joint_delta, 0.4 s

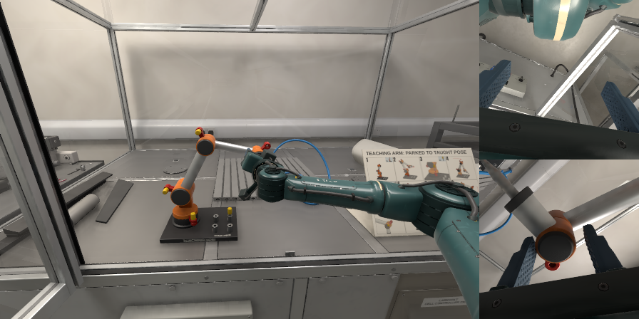R joints 91 58 -91 107 1 -70 115, 636 -339 269, 93 -36 0, 32 84 43, 57. L joints 17 141 49 112 -15 114 -133, 152 210 418, 1 11 -99, 11 99 11, 110. Torso joints 341. Base. Head -24 19. Camera 114 -38 462, 86 -39 -32, -41 -91 0

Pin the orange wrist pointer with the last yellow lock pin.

R500506500510500498498500 B500500500 E500500
